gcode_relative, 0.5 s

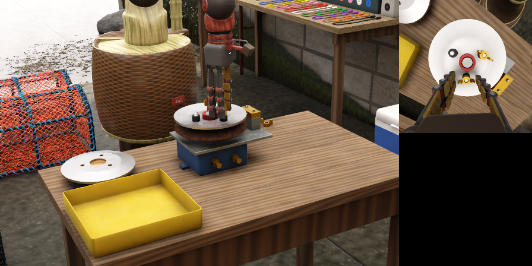R 685 -225 171, 0 0 -100, -37 93 0, 51. Base. Camera 1846 -1271 727, -71 59 -37, 65 76 -4

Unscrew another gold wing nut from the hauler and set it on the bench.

G91 G1 X-0.2 Y0.5 Z0.3 A0.0 B0.3 C-25.2 S4.9
